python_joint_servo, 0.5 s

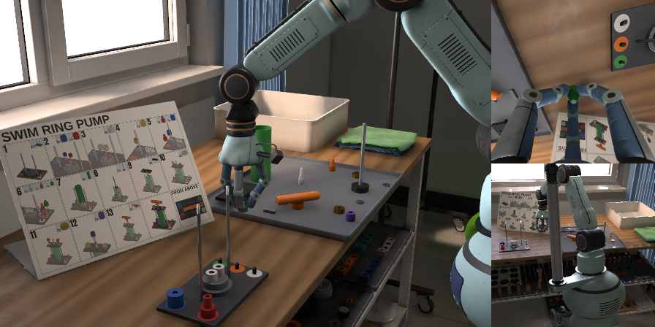R joints -10 22 96 1 52 -29, 475 95 97, -4 4 -100, 78 62 -1, 16, tips 0 -15 146, 13 8 146, -15 8 146. Torso joints 144. Base. Camera 119 1156 565, 30 -90 -32, -95 -31 0
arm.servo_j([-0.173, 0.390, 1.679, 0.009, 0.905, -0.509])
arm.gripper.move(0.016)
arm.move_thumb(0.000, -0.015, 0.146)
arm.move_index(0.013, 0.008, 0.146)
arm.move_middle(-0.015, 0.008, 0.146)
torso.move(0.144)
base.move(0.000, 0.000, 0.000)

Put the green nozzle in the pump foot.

arm.servo_j([-0.360, 0.511, 1.541, -0.017, 0.919, -0.343])
arm.gripper.move(0.001)
arm.move_thumb(0.000, -0.005, 0.141)
arm.move_index(0.001, 0.002, 0.139)
arm.move_middle(-0.002, 0.001, 0.139)
